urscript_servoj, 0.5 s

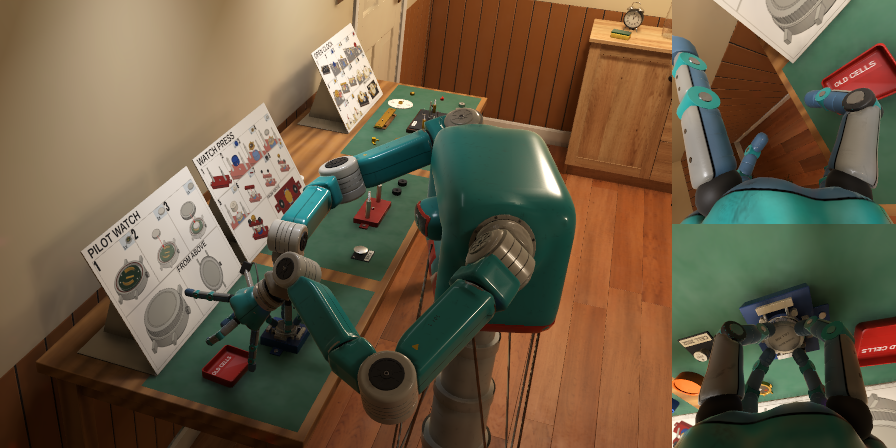R joints 75 0 -66 63 68 -91 64, 430 84 48, 0 0 -100, 98 18 -1, 32, tips 0 -22 122, 24 0 122, 0 23 122, -23 0 122. L joints 44 55 -40 117 -146 79 -48, 550 267 147, 71 -1 -71, -21 -96 -20, 59, tips 0 36 117, 95 0 110, 0 -36 117, -95 0 110. Torso joints 482. Base. Camera 331 1489 1108, 0 -87 -50, -100 -3 5
servoj([1.3159, 0.0018, -1.1464, 1.1072, 1.1836, -1.5969, 1.1095]) # right
rq_move(190) # right
set_thumb([0.000, -0.022, 0.122]) # right
set_index([0.024, 0.000, 0.122]) # right
set_middle([0.000, 0.023, 0.122]) # right
set_ring([-0.023, 0.000, 0.122]) # right
servoj([0.7676, 0.9546, -0.7040, 2.0336, -2.5516, 1.3743, -0.8398]) # left
rq_move(135) # left
set_thumb([0.000, 0.036, 0.117]) # left
set_index([0.095, 0.000, 0.110]) # left
set_middle([0.000, -0.036, 0.117]) # left
set_ring([-0.095, 0.000, 0.110]) # left
set_torso([0.482])
set_base([0.000, 0.000, 0.0000])

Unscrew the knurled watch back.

servoj([1.3656, 0.0261, -1.2340, 1.1171, 1.2746, -1.5340, 0.1051]) # right
rq_move(220) # right
set_thumb([0.000, -0.017, 0.120]) # right
set_index([0.013, 0.000, 0.118]) # right
set_middle([0.000, 0.013, 0.118]) # right
set_ring([-0.013, 0.000, 0.118]) # right
servoj([0.7687, 0.9544, -0.7039, 2.0338, -2.5513, 1.3754, -0.8399]) # left
rq_move(134) # left
set_thumb([0.000, 0.037, 0.117]) # left
set_index([0.097, 0.000, 0.108]) # left
set_middle([0.000, -0.037, 0.117]) # left
set_ring([-0.097, 0.000, 0.109]) # left
